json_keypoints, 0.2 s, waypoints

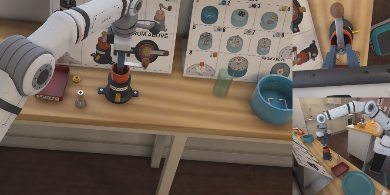R 509 -544 157, 1 0 -100, -94 33 -1, 21. Camera -305 -253 1055, 57 -28 -78, -31 -94 11
{"arm": {"points": [508.0, -543.8, 277.5, 528.0, -550.6, 157.6, 489.5, -537.1, 157.3]}}

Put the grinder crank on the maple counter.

{"arm": {"points": [505.1, -546.5, 298.9, 515.2, -549.7, 178.9, 496.3, -543.3, 178.8]}}
